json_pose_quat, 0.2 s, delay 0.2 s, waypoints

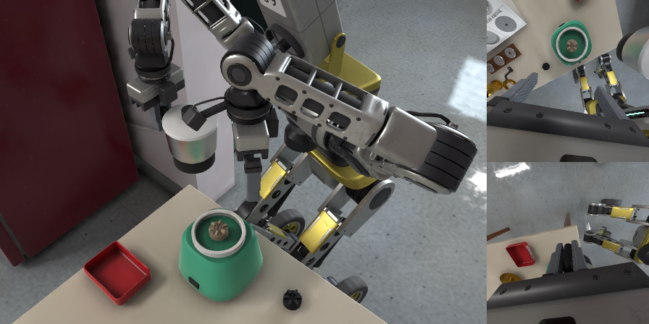R 368 -88 973, 1 0 -100, -96 -28 -1, 16. L 334 198 1061, 0 0 -100, -44 -90 0, 110. Base. Camera 624 630 1609, -38 -59 -72, -84 55 0
{"right": {"position": [0.368, -0.088, 0.973], "rotation": [0.002, -0.800, 0.600, -0.003], "gripper": 0.016}, "left": {"position": [0.334, 0.198, 1.061], "rotation": [0.001, -0.974, 0.226, 0.003], "gripper": 0.110}, "base": [0.000, 0.000, 0.000]}

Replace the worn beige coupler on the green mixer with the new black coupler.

{"right": {"position": [0.362, -0.113, 0.975], "rotation": [0.001, -0.800, 0.600, 0.001], "gripper": 0.000}, "left": {"position": [0.380, 0.175, 0.999], "rotation": [-0.001, -0.970, 0.244, 0.002], "gripper": 0.067}, "base": [0.000, 0.000, -0.001]}
